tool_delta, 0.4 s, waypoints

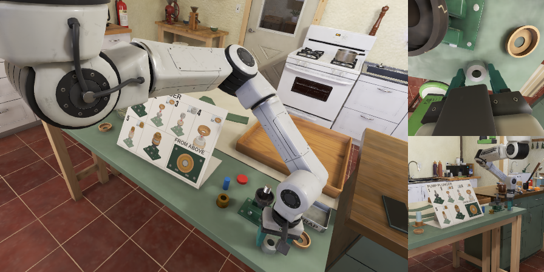R 254 582 321, 1 100 0, 98 -1 -18, 55. Base. Camera 609, 6 58 81, 99 -11 0

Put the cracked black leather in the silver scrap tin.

R505500422
